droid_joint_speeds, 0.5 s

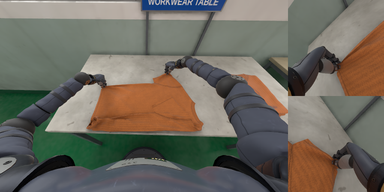R joints 73 24 -90 40 106 -33 -29, 755 -195 28, 9 7 -99, 84 53 11, 0, tips 15 40 125, 23 52 126, 3 49 125, -13 47 122, -28 49 110. L joints 39 51 -47 92 41 -53 29, 613 307 27, 7 -1 -100, -99 11 -7, 0, tips 16 -38 125, 23 -51 126, 4 -50 127, -13 -47 122, -27 -49 109. Torso joints 688. Base. Head 0 55. Camera 122 0 588, 57 0 -82, 0 -100 0

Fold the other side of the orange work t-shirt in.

[-0.09, 0.00, 0.21, -0.06, 0.12, 0.11, -0.29, 1.00, 0.000, 0.000, 0.000, 0.000, 0.000, 0.000, 0.000, 0.000, 0.000, 0.000, 0.000, 0.000, 0.000, 0.000, 0.000, 0.03, -0.07, 0.02, -0.11, -0.07, 0.14, -0.03, 1.00, 0.000, 0.000, 0.000, 0.000, 0.000, 0.000, 0.000, 0.000, 0.000, 0.000, 0.000, 0.000, 0.000, 0.000, 0.000, 0.000, 0.000, 0.000, 0.000, 0.00, 0.00]
